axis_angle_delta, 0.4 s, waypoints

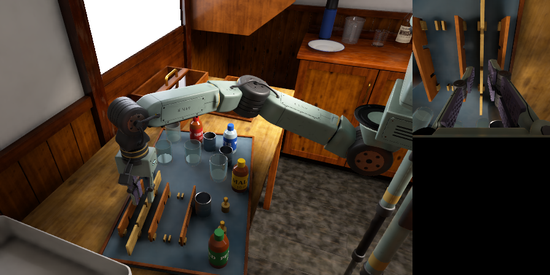R 685 425 83, 0 0 -100, 91 41 0, 24. Base. Camera 251 775 665, 45 -67 -59, -83 -55 -1

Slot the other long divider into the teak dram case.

position: 0.2 -0.1 -4.6; rotation: -0.14 0.54 -0.83 0.2
base: 0.0 0.0 0.0
